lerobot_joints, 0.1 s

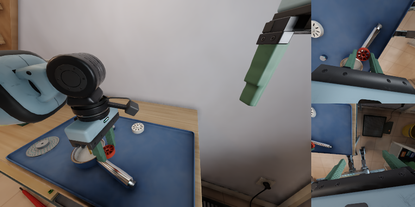R joints 170 40 -81 101 -47 115 -106, 387 -192 287, 0 0 -100, 0 -100 0, 110. L joints 141 36 -80 113 108 -102 -20, 447 136 95, 0 0 -100, -98 17 0, 36. Torso joints 240. Base. Camera 255 0 346, 88 0 -48, 0 -100 0
{"right_j1.pos": 169.7, "right_j2.pos": 40.3, "right_j3.pos": -81.4, "right_j4.pos": 101.4, "right_j5.pos": -47.2, "right_j6.pos": 115.2, "right_j7.pos": -106.2, "right_grip.pos": 100, "left_j1.pos": 141.1, "left_j2.pos": 36.2, "left_j3.pos": -80.1, "left_j4.pos": 113.5, "left_j5.pos": 108.3, "left_j6.pos": -102.0, "left_j7.pos": -19.9, "left_grip.pos": 33, "t1.pos": 239.5, "forward.pos": 0.0, "left.pos": 0.0, "turn_left.pos": 0.0}

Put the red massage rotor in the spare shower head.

{"right_j1.pos": 169.6, "right_j2.pos": 40.3, "right_j3.pos": -81.5, "right_j4.pos": 101.6, "right_j5.pos": -47.3, "right_j6.pos": 115.1, "right_j7.pos": -106.2, "right_grip.pos": 100, "left_j1.pos": 140.0, "left_j2.pos": 42.5, "left_j3.pos": -80.3, "left_j4.pos": 111.1, "left_j5.pos": 106.0, "left_j6.pos": -103.9, "left_j7.pos": -28.7, "left_grip.pos": 28, "t1.pos": 240.2, "forward.pos": -0.1, "left.pos": 0.3, "turn_left.pos": 0.0}
